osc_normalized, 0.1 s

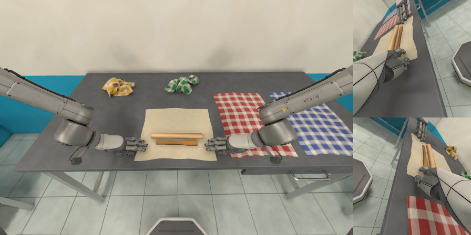R 431 -245 792, 0 -2 -100, 30 95 -2, 40, tips 30 104 101, 29 155 104, 4 166 109, -19 156 105. L 428 250 792, -1 3 -100, -32 95 3, 40, tips 30 -104 101, 29 -155 105, 4 -166 110, -19 -156 105. Base. Head 0 48. Camera 134 0 1387, 67 0 -75, 0 -100 0

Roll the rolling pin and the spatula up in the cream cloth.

[-0.015, 0.000, 0.000, 0.000, 0.000, 0.000, 0.24, 0.000, 0.000, 0.000, 0.000, 0.000, 0.000, 0.005, -0.006, 0.002, 0.000, 0.000, 0.000, -0.017, 0.000, 0.003, 0.000, 0.000, 0.000, 0.26, 0.000, 0.000, 0.000, 0.000, 0.000, 0.000, 0.000, 0.000, 0.000, 0.000, 0.000, 0.000, 0.000, 0.000, 0.000, 0.000, 0.000]
